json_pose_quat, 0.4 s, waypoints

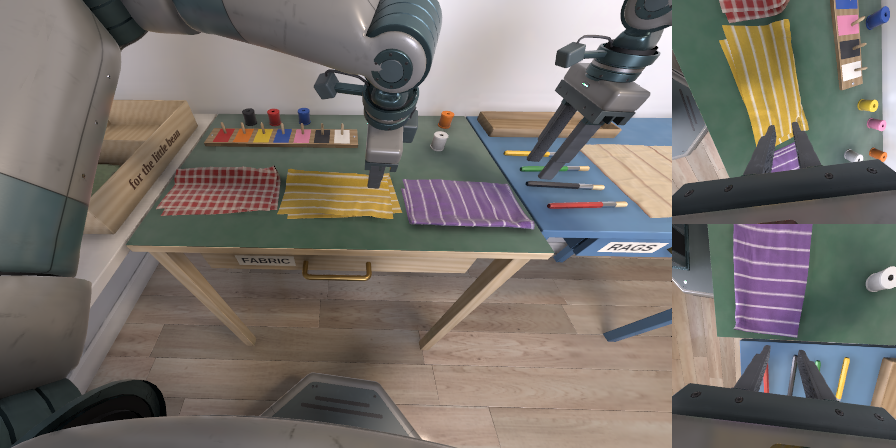R 609 -365 884, -1 0 -100, 100 0 -1, 50. L 538 -21 881, 37 0 -93, 93 0 37, 30. Base. Camera 136 8 1192, 64 8 -76, 12 -99 0
{"right": {"position": [0.609, -0.365, 0.884], "rotation": [0.001, -0.707, -0.707, 0.003], "gripper": 0.050}, "left": {"position": [0.538, -0.021, 0.881], "rotation": [0.134, 0.693, 0.696, 0.132], "gripper": 0.030}, "base": [0.000, 0.000, 0.000]}

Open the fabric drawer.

{"right": {"position": [0.608, -0.366, 0.885], "rotation": [0.000, -0.707, -0.707, 0.001]}, "left": {"position": [0.536, -0.021, 0.882], "rotation": [0.135, 0.693, 0.696, 0.133]}, "base": [-0.104, -0.009, 0.062]}
